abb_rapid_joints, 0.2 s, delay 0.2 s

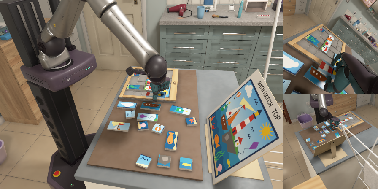R joints -6 49 -2 85 40 66 -131, 521 138 55, 0 -1 -100, -37 93 -1, 22, tips 17 21 107, 17 72 108, 7 44 63, -10 42 56, -22 41 52. Torso joints 717. Camera 883 -477 579, -48 66 -58, 83 55 -5
MoveAbsJ [-5.7,48.5,-2.1,85.0,40.4,65.8,-130.9], vmax, fine, tool0;
g_MoveTo 22.4;
Set_thumb [16.7,20.6,106.8];
Set_index [17.3,71.6,107.7];
Set_middle [6.6,44.3,63.4];
Set_ring [-10.3,41.8,56.5];
Set_little [-21.7,41.2,51.5];
Set_torso [717.2];

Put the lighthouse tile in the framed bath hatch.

MoveAbsJ [-17.8,48.5,2.0,87.9,44.3,55.5,-123.0], vmax, fine, tool0;
g_MoveTo 7.6;
Set_thumb [17.5,30.4,103.9];
Set_index [18.2,62.4,104.7];
Set_middle [6.6,45.1,62.6];
Set_ring [-10.4,42.8,56.0];
Set_little [-21.4,41.6,51.0];
